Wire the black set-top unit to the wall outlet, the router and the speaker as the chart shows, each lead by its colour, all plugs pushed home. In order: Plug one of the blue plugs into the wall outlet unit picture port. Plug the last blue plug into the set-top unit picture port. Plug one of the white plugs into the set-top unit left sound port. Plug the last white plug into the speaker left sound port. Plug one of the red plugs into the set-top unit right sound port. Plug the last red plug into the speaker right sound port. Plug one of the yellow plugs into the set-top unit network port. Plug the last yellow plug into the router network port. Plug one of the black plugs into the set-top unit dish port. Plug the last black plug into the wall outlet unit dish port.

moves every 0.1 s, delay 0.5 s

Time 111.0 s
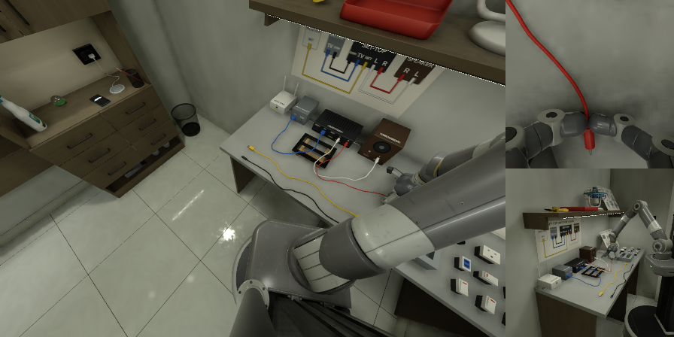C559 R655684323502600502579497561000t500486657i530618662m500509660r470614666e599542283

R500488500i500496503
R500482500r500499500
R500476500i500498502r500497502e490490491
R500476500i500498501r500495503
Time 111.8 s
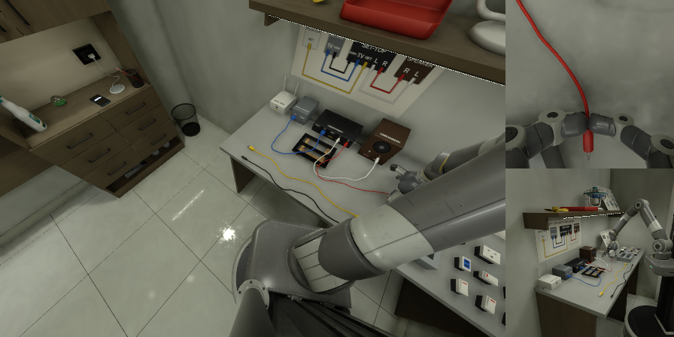C559 R655676323502600502579497561000t500486658i530609669m500508660r470615665e595538279

Rr500497501
Ri500498501r500498501
R498497502500496500500
R497495503500492500500i500501500r500501500
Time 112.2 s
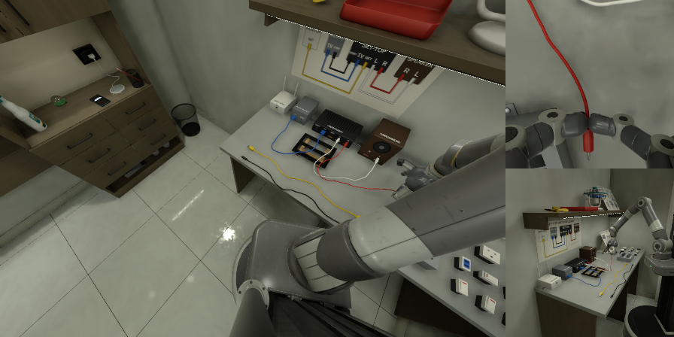C559 R655669323502600502579497561000t500486658i530608670m500508660r470608670e592536278

R495492505499487500500i500502499r500502499
R493490506499483500500m500497498r500502499
R492488508499480501500i500501499r500502499
R491487509499477501500i500501499r500502499
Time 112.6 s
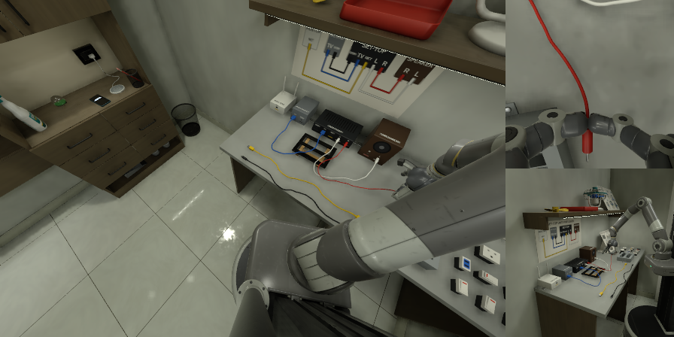C559 R655669323502600502578497562000t500486658i530605671m500508660r470605671e592536278

R491487509499476501500i500502499
R490488509499477501500i500502499r500501499
R489489511499477500500r500501499
R488491512499477500500
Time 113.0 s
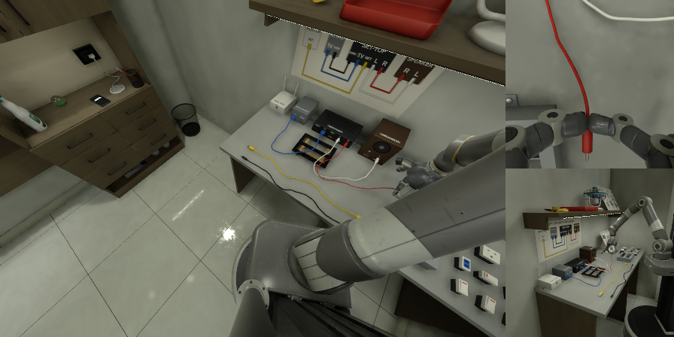C559 R653665325502600502563498578000t500486658i530607670m500508660r470607670e590534277

R486494513499477500500
R486495514500477500500
R486497515500477501500
R485498516500477501500i500501499r500501499
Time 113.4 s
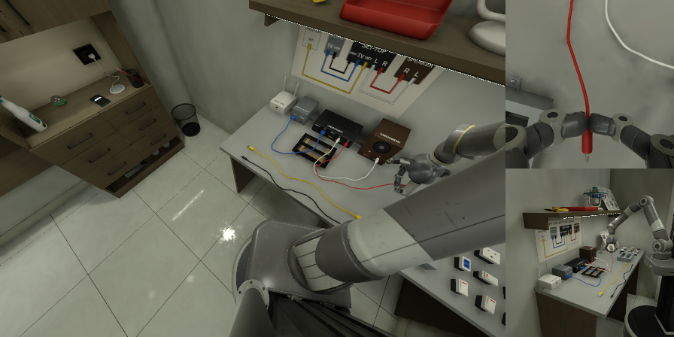C559 R649659329500600500531499595000t500486658i530609669m500508660r470608669e587533276

R484499517500477500500e501501500
R483499517500477500500
R484499516500477500500
R484499517500477500500
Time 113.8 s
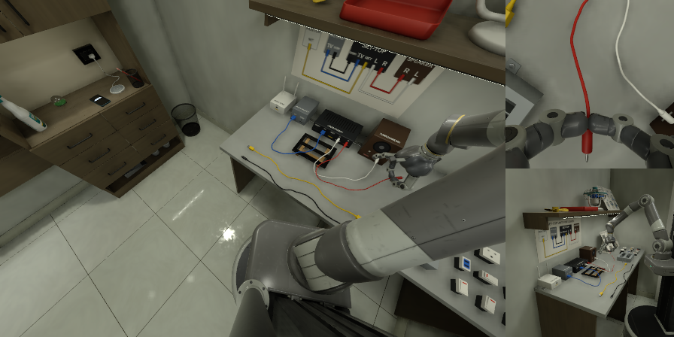C559 R642656336500600500490500600000t500486658i530609669m500508660r470609668e586532276

R484500518501477500500
R487503519502478501500
R496515526505482502500
R506527533510488504500
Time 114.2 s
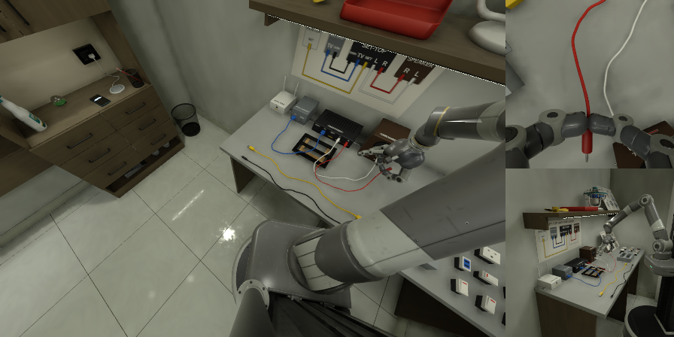C559 R636656343500600500459500591000t500486658i530610668m500508660r470610668e586532277

R512532531511494505500
R513529524509498504500
R510526518506500502500
R509525513504501501500
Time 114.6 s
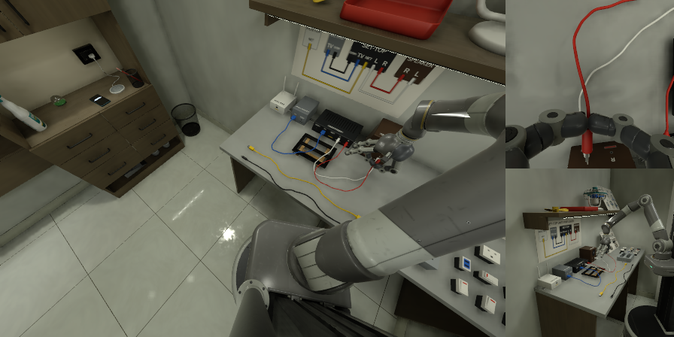C559 R630659354499600503429497570000t500486658i530610668m500508660r470610668e590535280

R508523509
R506520507501500500500
R504512505
hold
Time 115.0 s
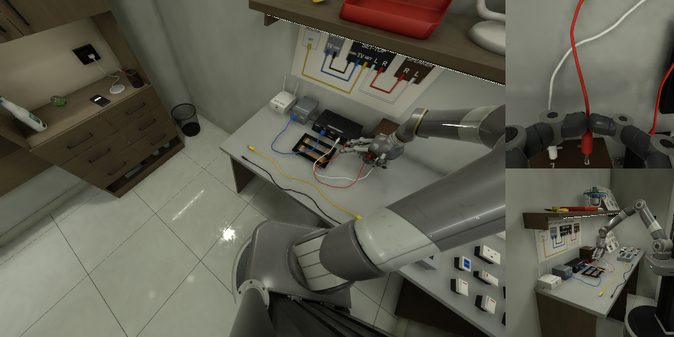C559 R634670364492599514425485564000t500486658i530610668m500508660r470610668e603546283

hold
hold
R502501503498501500500
R503501505496501501500
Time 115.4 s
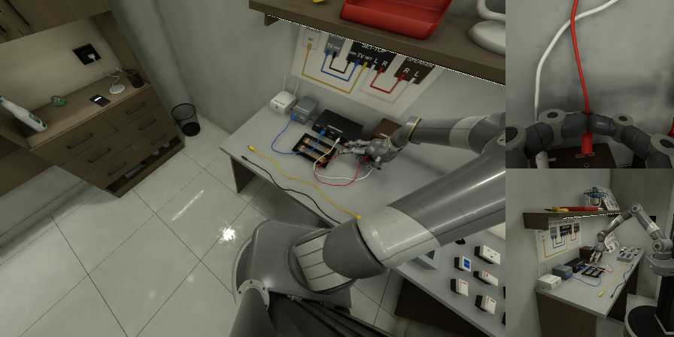C559 R637680368491598517425482563000t500486658i530610668m500508660r470612666e608552286

R504502506495501501500
R504502506495501501500
R504502505
R505502504m500498499r500497503
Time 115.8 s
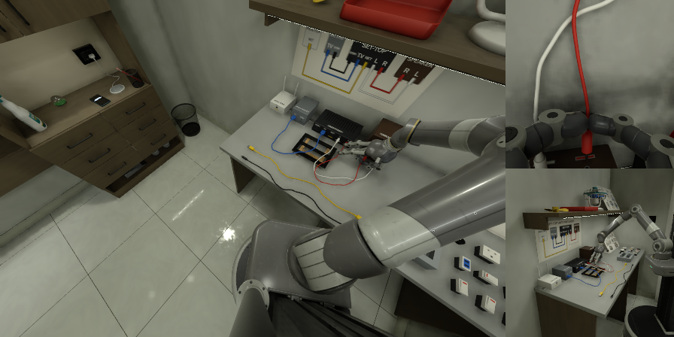C559 R637680368491598517425482563000t500486658i530610668m500508660r470612666e609552286

R504502503
R504501503
R503499503
R503496502
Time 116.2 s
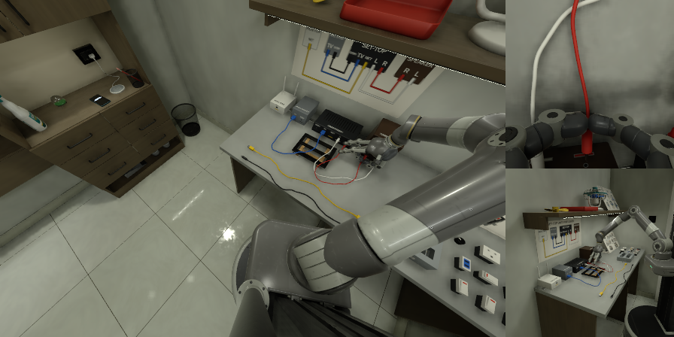C559 R638680371488598513425482564000t500486658i530610668m500508660r470615664e610555290

R504495501
R504494501
R504494501
R503494501
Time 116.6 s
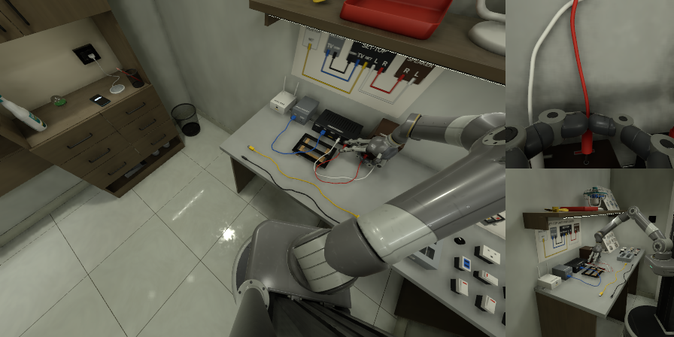C559 R639680372488598513425483564000t500486658i530610668m500508660r470617663e610556291

R502495501
hold
hold
hold
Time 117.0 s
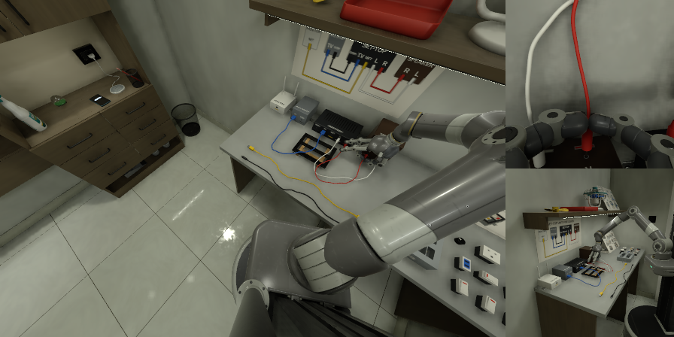C559 R640678372489599512425483564000t500486658i530610668m500509660r470613666e610555290

R502499502501500499500
R503498503502499499500
R503498504502499498500
R503498504502499498500
